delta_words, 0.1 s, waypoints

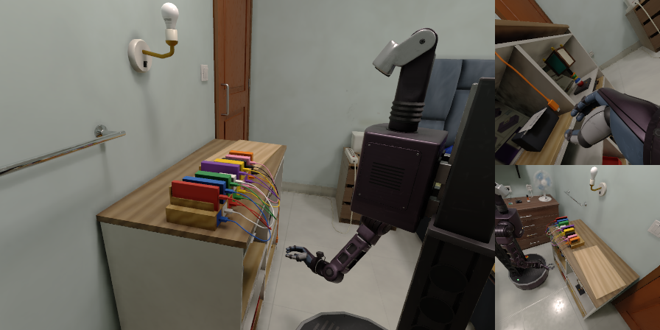R 196 736 918, -97 14 22, 23 5 97, 22, tips 13 22 105, 20 56 105, 5 57 105, -8 34 56, -18 34 49. Base. Camera 1214, 1 34 94, 100 -3 0

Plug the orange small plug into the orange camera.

R up 1 near 1 open 1t500500500i501500500m500500500r500500500l501499499 B501495502
